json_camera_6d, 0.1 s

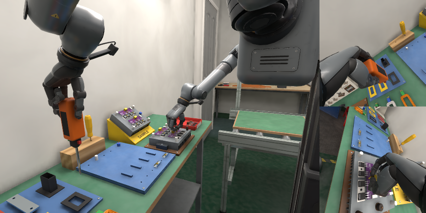R 85 123 972, 3 94 33, -84 20 -50, 0, tips 17 34 108, 24 53 109, 6 44 68, -13 41 61. L -232 14 486, 5 97 24, 89 6 -45, 35, tips 14 -21 123, 26 -71 125, 6 -73 124, -14 -43 57. Base. Camera 414, -2 -97 -24
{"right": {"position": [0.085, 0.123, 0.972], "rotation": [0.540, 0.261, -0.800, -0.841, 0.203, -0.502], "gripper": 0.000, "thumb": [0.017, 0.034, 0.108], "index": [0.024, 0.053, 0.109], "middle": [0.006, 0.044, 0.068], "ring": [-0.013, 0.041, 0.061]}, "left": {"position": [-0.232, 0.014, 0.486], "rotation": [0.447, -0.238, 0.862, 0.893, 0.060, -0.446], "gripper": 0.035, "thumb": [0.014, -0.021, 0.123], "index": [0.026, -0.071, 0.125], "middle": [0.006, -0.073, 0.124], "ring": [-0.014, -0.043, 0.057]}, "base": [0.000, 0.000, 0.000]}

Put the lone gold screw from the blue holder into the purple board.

{"right": {"position": [0.084, 0.127, 0.973], "rotation": [0.543, 0.280, -0.791, -0.839, 0.222, -0.497], "gripper": 0.000, "thumb": [0.018, 0.038, 0.107], "index": [0.024, 0.050, 0.107], "middle": [0.006, 0.044, 0.069], "ring": [-0.013, 0.041, 0.061]}, "left": {"position": [-0.232, 0.014, 0.485], "rotation": [0.447, -0.238, 0.862, 0.893, 0.060, -0.446], "gripper": 0.020, "thumb": [0.024, -0.072, 0.098], "index": [0.024, -0.043, 0.115], "middle": [0.006, -0.046, 0.112], "ring": [-0.013, -0.043, 0.057]}, "base": [0.000, 0.000, 0.000]}
